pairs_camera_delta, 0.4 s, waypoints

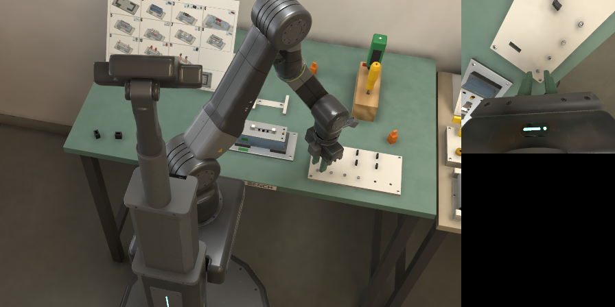R 258 31 1707, -1 60 80, 55 67 -49, 23. Base. Camera 1432, 2 -60 -80

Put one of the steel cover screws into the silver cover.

position x=-1 y=+12 z=+18 rotation rx=+0.0 ry=+0.1 rz=+0.1 | base forward=+0 left=+0 turn_left=+0.0
